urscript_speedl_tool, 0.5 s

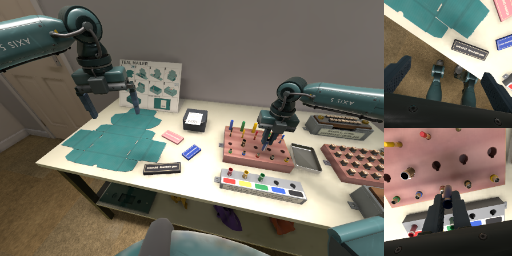R 287 384 386, 0 100 1, 98 0 -21, 14. L -226 232 357, 0 100 0, 98 0 19, 110. Base. Camera 513, 0 64 77, 100 0 0

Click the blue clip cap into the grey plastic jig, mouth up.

speedl(in_tool([-0.179, 0.066, 0.043, 0.00, 0.00, 0.00]), a=5) # right
rq_move(255) # right
speedl(in_tool([0.000, 0.000, 0.000, 0.00, 0.00, 0.00]), a=5) # left
rq_move(0) # left
set_base([0.000, 0.000, 0.000])
